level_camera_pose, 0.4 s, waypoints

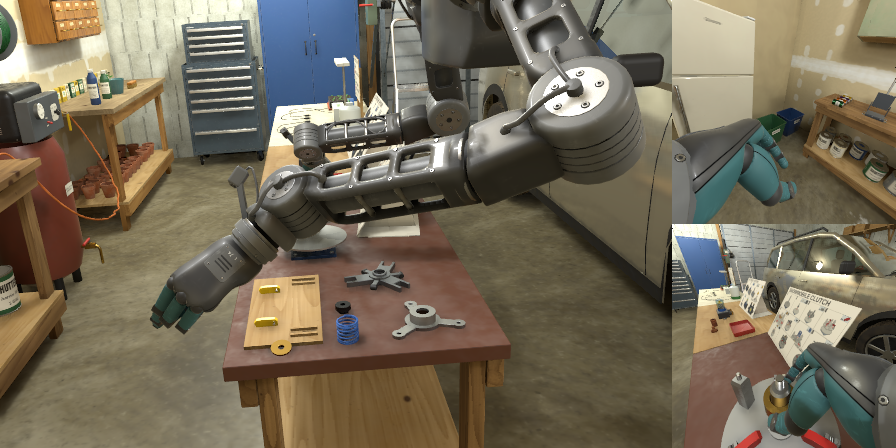R -105 503 1704, -40 84 36, 71 3 71, 27, tips 15 18 124, 15 73 125, 7 45 62, -10 43 55. L -240 379 730, -59 74 31, 46 0 89, 11, tips 15 -28 124, 15 -65 126, 6 -43 74, -10 -41 66. Base. Camera 704, -2 34 94, 100 6 0
R474626676460584536571503571027t500500500i500500500m500500500r500500500 L440595433441574531546500589011t500500500i500500500m500500500r500500500 B500500500

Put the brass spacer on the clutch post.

R474637676460584536571503571011t501523495i503478494 L440595433441574531546500589010i501500500m501501499 B500500501
